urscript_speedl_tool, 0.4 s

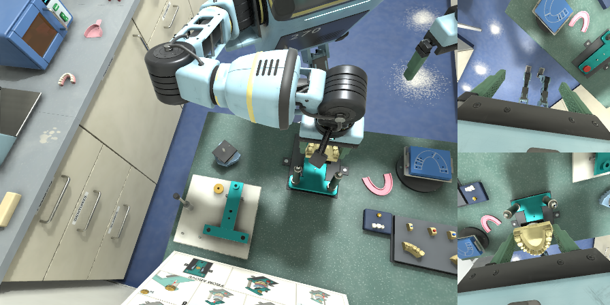R 122 594 259, 0 100 -1, -97 0 22, 73. L 365 519 405, 0 100 0, -97 0 -24, 110. Base. Camera 733, -14 90 41, 99 15 0

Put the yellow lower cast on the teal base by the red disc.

speedl(in_tool([-0.012, 0.004, 0.158, 0.00, 0.00, 0.01]), a=5) # right
rq_move(105) # right
speedl(in_tool([0.000, 0.000, 0.000, 0.00, 0.00, 0.00]), a=5) # left
rq_move(0) # left
set_base([0.000, 0.000, 0.000])
